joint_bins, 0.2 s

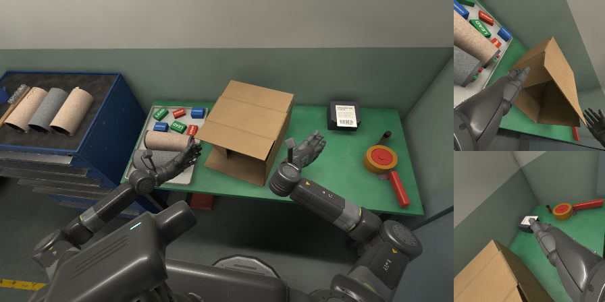R joints 46 38 -63 119 -5 -93 159, 537 -165 218, 82 36 -44, 32 -93 -17, 28, tips 55 104 75, 26 140 101, 4 153 102, -18 145 97, -40 123 85. L joints 11 56 -31 113 73 -22 81, 446 152 162, 15 -97 -16, -89 -21 41, 29, tips 55 -104 74, 27 -143 97, 4 -154 102, -18 -145 98, -40 -123 85. Torso joints 334. Base. Camera 32 -105 945, 51 19 -84, 17 -98 -12

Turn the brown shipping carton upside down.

92 126 142 128 95 179 131 74 128 128 128 128 128 128 128 128 128 128 128 128 128 127 129 146 117 124 102 168 135 75 78 128 128 128 128 128 128 128 128 128 128 128 128 128 128 128 128 128 128 128
